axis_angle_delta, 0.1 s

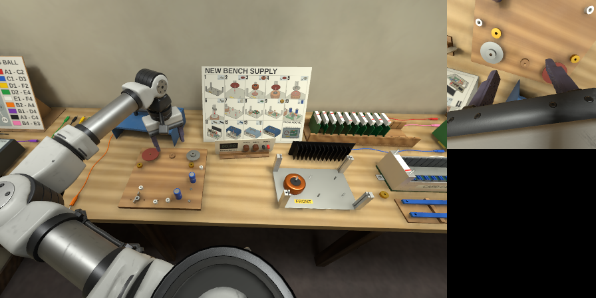R 718 185 119, 0 -1 -100, -51 86 -1, 77. Base. Head 0 48. Camera 249 0 608, 67 0 -74, 0 -100 0

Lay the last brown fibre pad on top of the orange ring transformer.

position: 1.4 5.4 -1.5; rotation: 0.72 -0.03 0.70 0.6
base: 0.0 0.0 0.0
